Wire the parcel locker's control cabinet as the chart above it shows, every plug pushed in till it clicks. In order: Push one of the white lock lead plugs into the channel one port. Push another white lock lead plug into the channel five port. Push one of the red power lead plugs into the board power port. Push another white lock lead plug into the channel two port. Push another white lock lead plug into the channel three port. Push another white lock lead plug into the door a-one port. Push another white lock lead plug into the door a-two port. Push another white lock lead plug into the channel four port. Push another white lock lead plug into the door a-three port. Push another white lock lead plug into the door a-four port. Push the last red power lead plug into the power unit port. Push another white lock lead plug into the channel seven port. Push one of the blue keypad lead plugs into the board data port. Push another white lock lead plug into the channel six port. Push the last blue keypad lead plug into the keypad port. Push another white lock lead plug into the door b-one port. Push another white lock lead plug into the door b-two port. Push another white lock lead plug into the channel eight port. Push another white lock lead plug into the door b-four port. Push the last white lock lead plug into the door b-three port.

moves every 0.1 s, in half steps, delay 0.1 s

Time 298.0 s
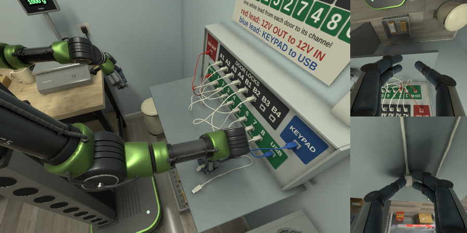C550 R519657323487598487556496417010t500487643i512514645m488513645e455581293 L432621413537593504491500600024t500521646i512480646m488480646e328558383

Rt500492503i500505502m500506502
Ri500502501
Rm500501500
Rt500496501i500503501
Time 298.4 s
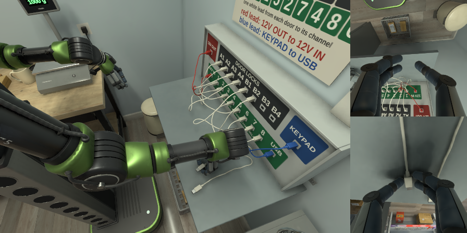C550 R519658323488598487556496417019t500482645i512516646m488519647e456581293 L432621413537593504491500600024t500521646i512480646m488480646e328558383

hold
Rt500499501i500501501m500498500
Rt500504501i500497501m500495500
Rt500504500m500495500
Rt500505500i500496500m500495500
Ri500495500m500494500
R497506500t500503499i500498500m500498499
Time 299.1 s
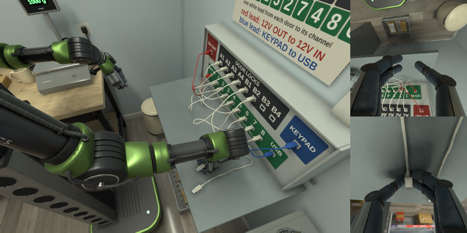C550 R519658323488598487556496417014t500484646i512515647m488515647e456581293 L432621413537593504491500600024t500521646i512480646m488480646e328558383

Rt500509496i500494498m500493497
Rt500515493i500489496m500489495
Rt500517492i500487495m500487494
hold
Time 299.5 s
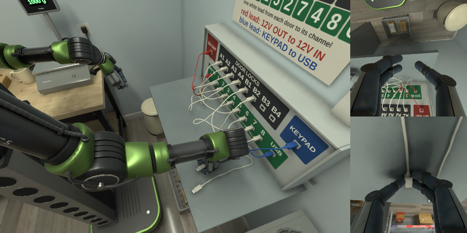C550 R519658323488598487556496417012t500486645i512515646m488514647e455581293 L432621413537593504491500600024t500521646i512480646m488480646e328558383

Ri500487495m500487494
hold
R497502500
R497492500503500497500
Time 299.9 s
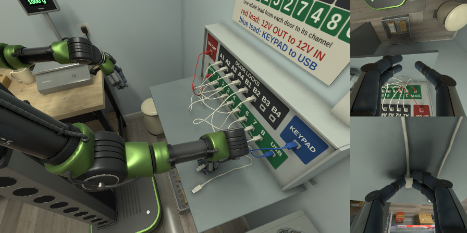C550 R519658323488598487556496417011t500487645i512514646m488514646e455581293 L432621413537593504491500600024t500521646i512480646m488480646e328558383

R497478500505500490500
R497452500506500478500t500515494m500487495
R500422500510500464500t500510496i500491497m500491497
R504388502512490448500t500511496
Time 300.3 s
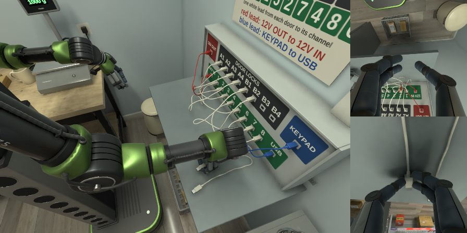C550 R520656323492599489556495417011t500487645i512514646m488514646e452582292 L432621413537593504491500600024t500521646i512480646m488480646e328559383

R513358505512478434500t500513495i500489496m500489496
R524348511507456422500t500514494i500487496m500487495
R532354514498436416500t500515493i500487495m500486494
R541374514486418415500
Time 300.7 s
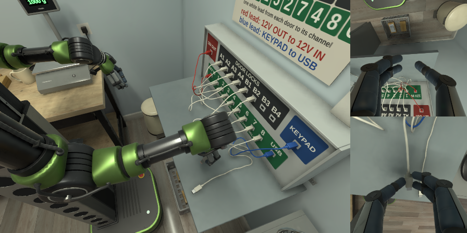C550 R523634324530595497562478425011t500486645i512514646m488514646e433586288 L432621413537593504491500600024t500521646i512480646m488480646e328558383

R545396516474406417500
R545416516463398425500t500514494m500487495
R545430516454396434500t500510496i500491496m500491496
R546442514447394440500
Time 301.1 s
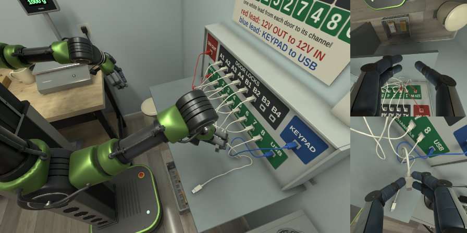C550 R530619326564577509572445459011t500486645i512514646m488514646e428586286 L432621413537593504491500600024t500521646i512480646m488480646e328558383

R546452514442392447500
R546460514436392456500i500491497
R546466514429394462500t500512495i500490496m500489496
R548472516423394471500t500513495i500488496m500488496
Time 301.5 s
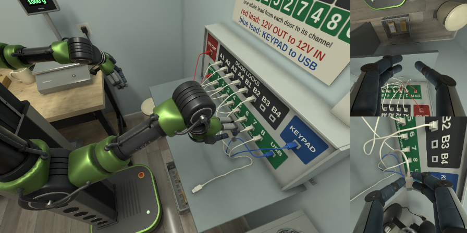C550 R538610329574561529558421519011t500486645i512514646m488514646e429586286 L432621413537593504491500600024t500521646i512480646m488480646e328558383

R548476516419396478500t500515494i500487495m500487495
R552480517417398488500
R553484519414400496500
R560490520412404506500i500487495
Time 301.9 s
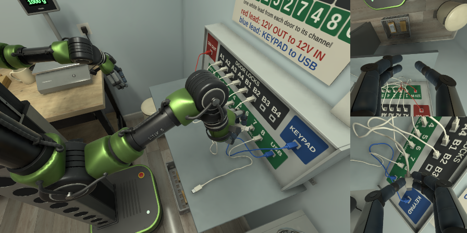C550 R545606332562566542519435574011t500486645i512514646m488514646e439585290 L432621413537593504491500600024t500521646i512480646m488480646e328558383

R566496523410406516500
R577506526417420526500
R587514531430438533500
R580516529448460532500
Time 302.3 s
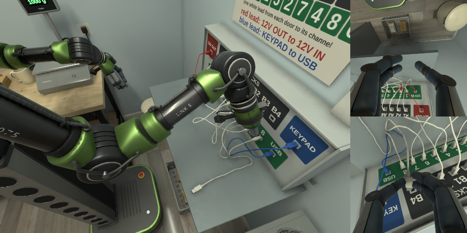C550 R555606336537587531477476594011t500486645i512514646m488514646e457580300 L432621413537593504491500600024t500521646i512480646m488480646e328558383

R564514522467478526500
R539508513483492516500
hold
Rt500514494
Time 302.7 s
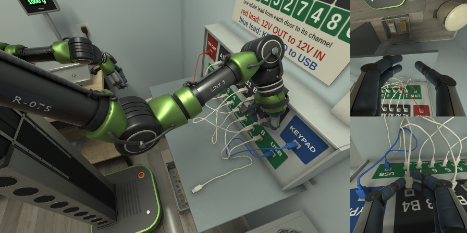C550 R566609339518597514463493593011t500486645i512514646m488514646e474570309 L433622413537593504491500600024t500521646i512480646m488480646e328558383

Rt500510497i500491497m500491497
hold
Rt500510496
R500500500
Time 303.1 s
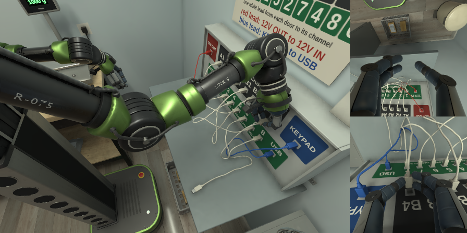C550 R567609339517598513463494593011t500486645i512514646m488514646e475569310 L432621413537593504491500600024t500521646i512480646m488480646e328558383

R501500501
R505500506500502497500
R507500507
R508498506
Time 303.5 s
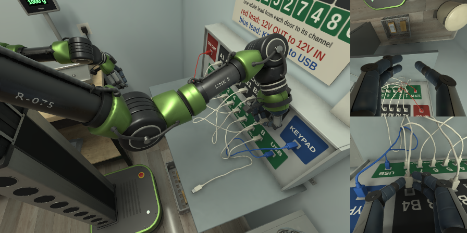C550 R568609340517598513464494593011t500486645i512515646m488514646e476568310 L432621413537593504491500600024t500521646i512480646m488480646e328558383

R510498505
R511498503
R513498502
R513498502
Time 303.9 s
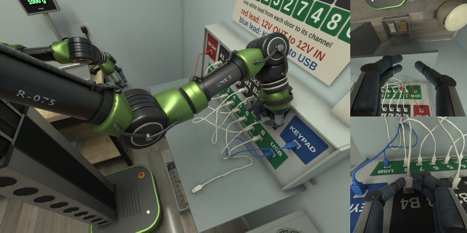C550 R569609341518597513464494593011t500486645i512515646m488514646e477567311 L432621413537593504491500600024t500521646i512480646m488480646e328558383

R511498503t500511496i500489496m500489496
Rt500513495i500487495m500488495
Rt500515494i500486495m500487495
hold
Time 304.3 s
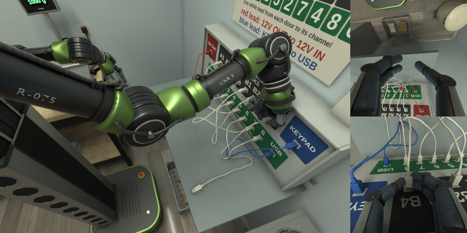C550 R571609341518598513464494593011t500486645i512514646m488514646e478566312 L432621413537593504491500600024t500521646i512480646m488480646e328558383

hold
Rt500518492i500484493m500484494
R507498502t500526485i500477488m500478489
R514498503t500528484i500476488m500477488
R520498506
R527498508t500527485
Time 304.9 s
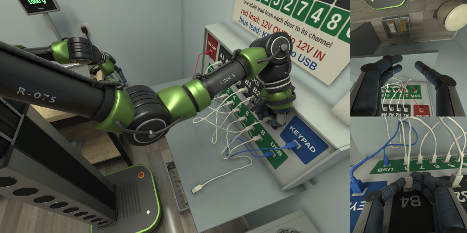C550 R571609341518598513464494593010t500487644i512514646m488513646e479566312 L432621413537593504491500600024t500521646i512480646m488480646e328558383

R531498509501500499500
Rt500528483i500477489m500477489
hold
R511500503
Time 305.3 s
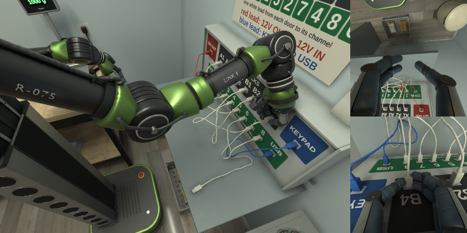C550 R572609342517598513464494593010t500487644i512514646m488513646e481564313 L431621413538593504491500600024t500521646i512480646m488480646e328558383

R501500501
R500500500
hold
R500498500
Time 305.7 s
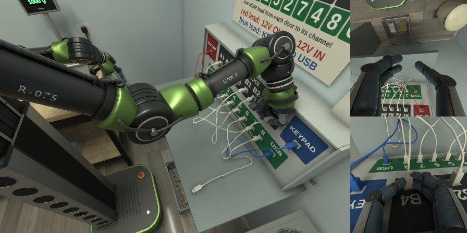C550 R572609342517598513464494593010t500487644i512514646m488513646e480565312 L432621413537593504491500600024t500521646i512480646m488480646e328558383

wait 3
R499500501t500521489i500482492m500482492
R497498500t500508497i500494498m500494498
R492486497503500492500t500499500i500501500m500501500
R483474494509502483500t500498500i500502500m500502500
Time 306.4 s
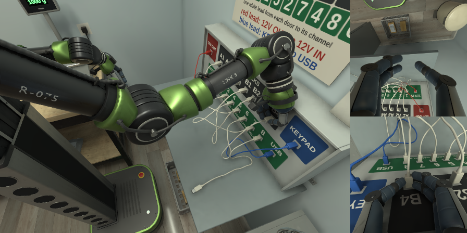C550 R572609342518597514464494593012t500486644i512515646m488514646e479566312 L432621413537593504491500600024t500521646i512480646m488480646e328558383

R457458483525512471500t500497500i500503500m500503500
R430446470541526462500i500503500m500503500
R409454456563550460500t500497500m500504500
R400466449583574466500t500497500
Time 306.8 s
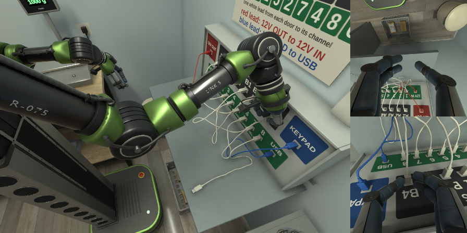C550 R566603340534591524470486594017t500483644i512518646m488517646e470572307 L432622413537593503491500600024t500521646i512480646m488480646e328558383

R401482447594592477500t500497501i500501500m500502500
R405494446598602490500i500501500
R412504448595608504500t500498501m500501500
R414514446593612514500
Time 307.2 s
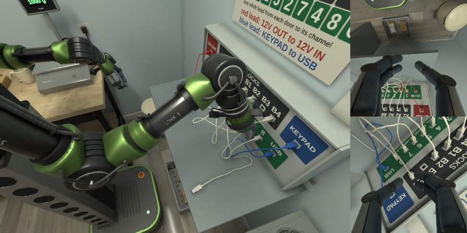C550 R552600332561568540510443581022t500480645i512519646m488519646e448583295 L432621413537593504491500600024t500521646i512480646m488480646e328558383

R415520448587616525500
R415528445581618534500
R417534444575620542500
R418544442569620550500
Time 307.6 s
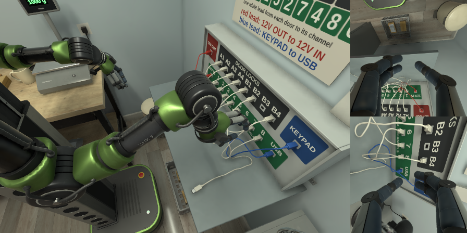C550 R539603324576560527554420526023t500479645i512519646m488520646e432586287 L432621413537593504491500600024t500521646i512480646m488480646e328558383

R421556442560620558500
R423568441553618568500
R425588441540616578500
R428608438531612586500
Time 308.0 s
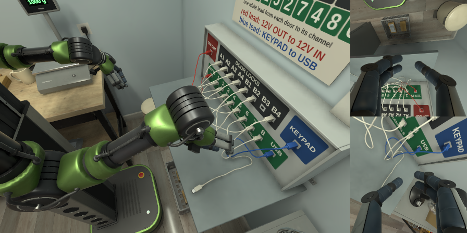C550 R527612314563577503571443459023t500479645i512520646m488520646e425586285 L432621413537593504491500600024t500521646i512480646m488480646e328558383

R438632443518596590500
R449648449509576588500
R463650463500550579500
R477636475497528566500
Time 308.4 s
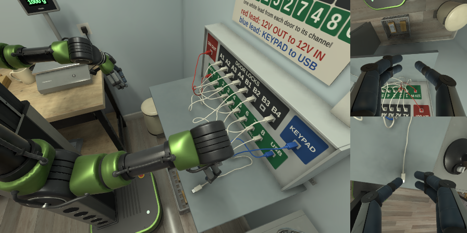C550 R516633305519598490558481421024t500479645i512520646m488520646e430586286 L432621413537593504491500600024t500521646i512480646m488480646e328558383

R488604487497512549500
R495572494498504535500
R497540497
hold
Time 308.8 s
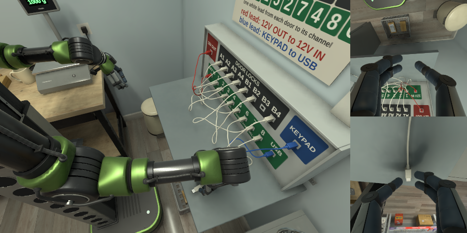C550 R514650303490599488554495416024t500479645i512520646m488520646e443584287 L432621413537593504491500600024t500521646i512480646m488480646e328558383

hold
hold
hold
hold
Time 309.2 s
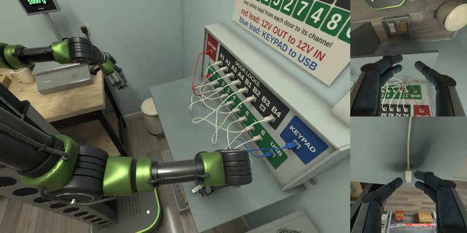C550 R514651303488598488554496416024t500479645i512520646m488520646e445584287 L432621413537593504491500600024t500521646i512480646m488480646e328558383

R499508499500508500500
R499516496500514500500t500504499i500498500m500498500
R499530496500514500500t500501500i500499500
R499538496500510500500t500505498i500497499m500497499
R499538499t500499500i500499500m500499500
